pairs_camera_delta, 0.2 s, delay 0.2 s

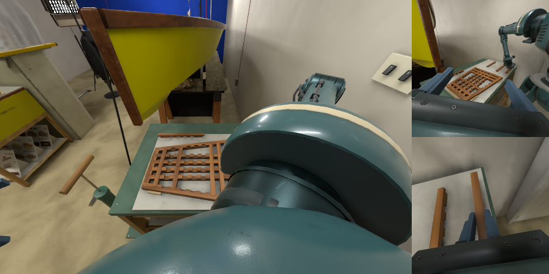R 359 248 548, 74 48 46, 1 68 -73, 19. L -391 139 256, 78 -38 50, 60 68 -42, 110. Base. Head -53 43. Camera 613, 0 -73 -69

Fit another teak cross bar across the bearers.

R: position x=-47 y=-48 z=-1 rotation rx=-0.6 ry=-7.5 rz=-7.5 grip=-19 | L: position x=+0 y=+0 z=+0
